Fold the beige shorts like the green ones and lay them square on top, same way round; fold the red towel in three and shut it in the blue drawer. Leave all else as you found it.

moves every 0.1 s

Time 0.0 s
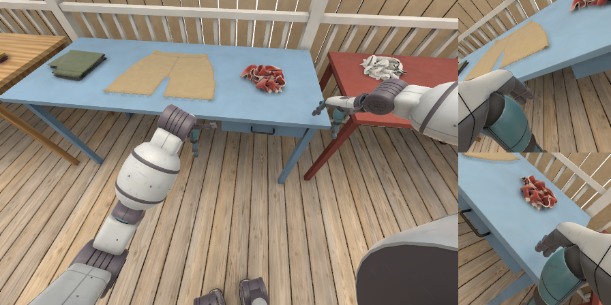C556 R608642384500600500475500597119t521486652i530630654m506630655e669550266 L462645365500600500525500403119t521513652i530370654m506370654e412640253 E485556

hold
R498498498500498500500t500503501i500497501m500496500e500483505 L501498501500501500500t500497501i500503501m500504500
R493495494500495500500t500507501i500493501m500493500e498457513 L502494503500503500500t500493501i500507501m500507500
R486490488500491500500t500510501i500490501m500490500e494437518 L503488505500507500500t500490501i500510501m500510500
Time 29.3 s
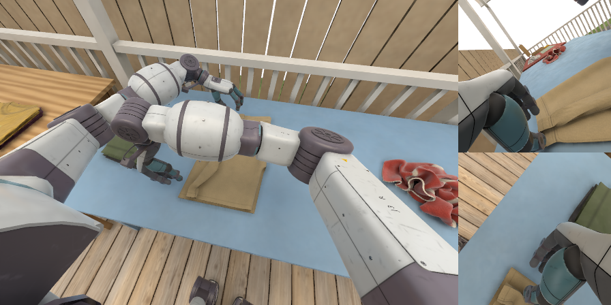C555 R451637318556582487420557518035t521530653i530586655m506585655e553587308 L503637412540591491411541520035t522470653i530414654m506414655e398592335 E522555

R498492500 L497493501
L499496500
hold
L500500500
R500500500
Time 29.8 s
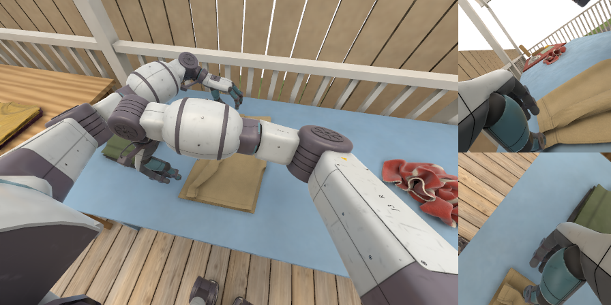C555 R451636318556582487420557518035t521530653i530586655m506585655e553586308 L503636412540591491411541520035t522470653i530414654m506414655e397592335 E522555

hold
hold
hold
L501499499
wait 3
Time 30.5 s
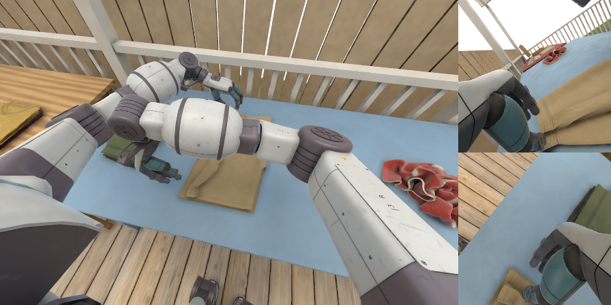C555 R451636318556582487420557518035t521530653i530586655m506585655e553586308 L503636412540591491411541520035t522470653i530414654m506414655e397592335 E522555

R506499501500500502500 L505500496500500502500
R514499502501500505500 L510500491501500503500
R524500504502500509500 L518500484502500506500
R531500504502500511500 L522501479502500508500
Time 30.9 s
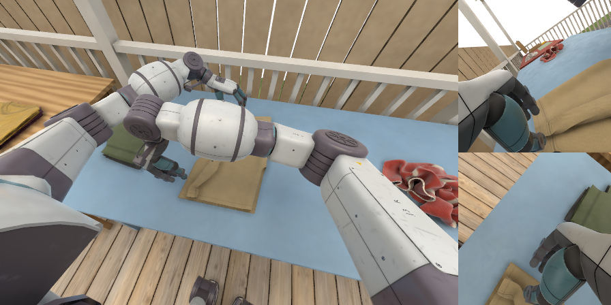C555 R457636319549587489415550519035t521530653i530586655m506585655e561588306 L508636407534594492409535521035t522470653i530414654m506414655e397591335 E522555

R535500505503500513500 L526500476502500509500e499491504
R536501506503500513500 L525501476502500510500
R536502506503500513500e556512474 L524502476502500510500
R536503506502500514500e555512471 L523503476502500510500
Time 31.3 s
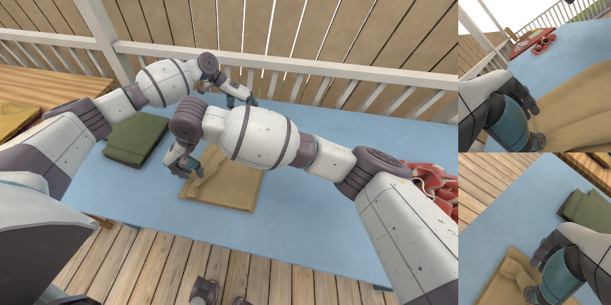C555 R471636322532595493408532520035t521530653i530586655m506585655e583593297 L517637398520598496404521521035t522470653i530414654m506414655e398588337 E522555

R536504506502500514500 L521504477502500510500
R536506506503500513500 L520505477502500509500
R536508506503500513500 L519510476502500509500
R536513506503500513500 L518515476502500508500
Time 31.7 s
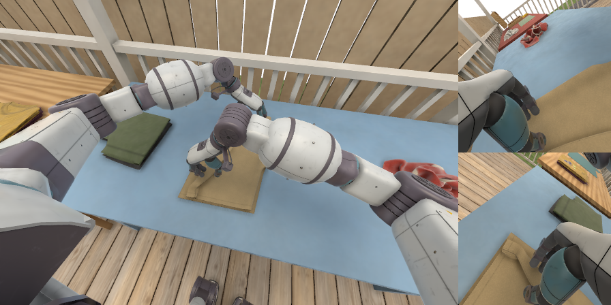C555 R485639324513599497403513521035t521530653i530586655m506585655e604599282 L525640388507600499403507522035t522470653i530414654m506414655e401586340 E522555

R532520506502501512500 L515520480501500507500
R525526505502500511500 L511522487501500506500
R514525503501500507500 L505521494e507503501
R505520501 L501515498
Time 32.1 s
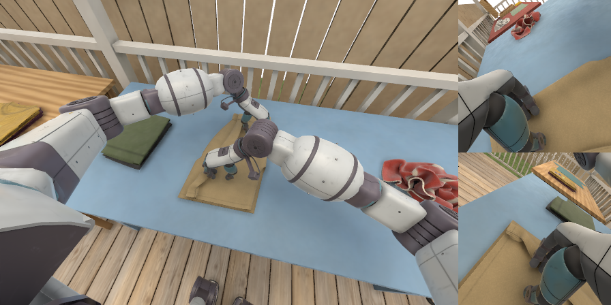C555 R493648326499600500402499522035t521530653i530586655m506585655e615606267 L528649383500600500402500521035t522470653i530414654m506414655e405588341 E522555

R499510501 L499508500
R499505500
L500500500
hold
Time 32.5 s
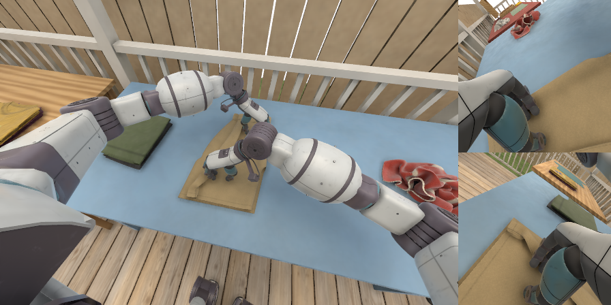C555 R493650326500600500402500522035t521530653i530586655m506585655e615607266 L528650383500600500402500521035t522470653i530414654m506414655e406589340 E522555

hold
hold
R498500501 L498500501
R495500501 L496499501499500498500
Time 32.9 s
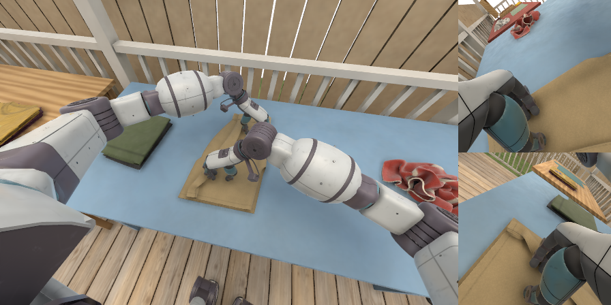C555 R492650326500600500402500522035t521530653i530586655m506585655e615607266 L528650383500600500402500522035t522470653i530414654m506414655e405589340 E522555

R492500502 L492499502499500497500
R489500502 L489499503499500496500
R487499502 L488500503
R488500502 L487501502
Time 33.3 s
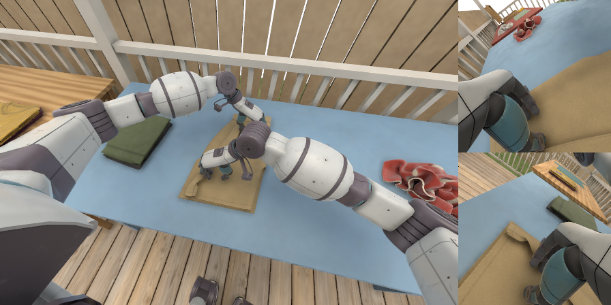C555 R488650327500600500402500522035t521530653i530586655m506585655e612607268 L524650384504600499402505522035t522469653i530414654m506414655e402589338 E522555

R489500503 L487500503
R489500503 L486500503
R488500503 L485500503
R488500502 L484501503
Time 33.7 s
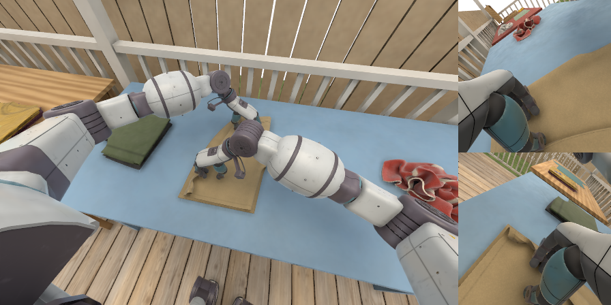C555 R483650328500600500402500522035t521530653i530586655m506585655e608608271 L518650385505600499402505522034t522469653i530414654m506414655e397588337 E522555

R488500502 L484500504
R489500502 L484500504
R491500502 L486500503
R493500501m500501500 L490500502
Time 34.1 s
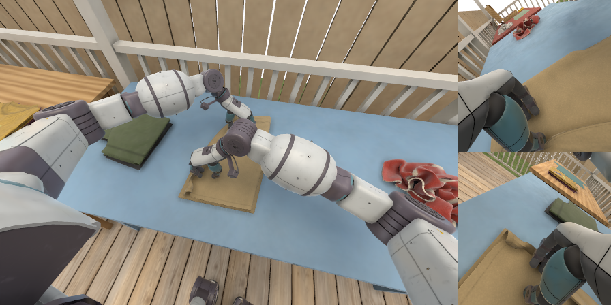C555 R479650329500600500402500522035t521530653i530586655m506585655e604609274 L512650387505600499402505522034t522469653i530414654m506414655e393588335 E522555

R497500501 L495500501
hold
hold
R500500500 Lt499501500
hold
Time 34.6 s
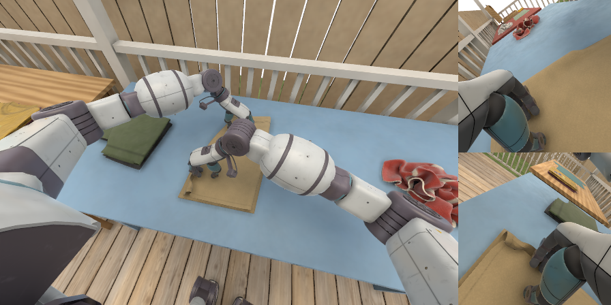C555 R479650329500600500402500522035t521530653i530586655m506586655e603609274 L511650387504600499402505522034t521469653i530414654m506414655e392588335 E522555

hold
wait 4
R498500498 L500500503
R495500496 L500500507e502497503
R492500493e497500502 L500500511
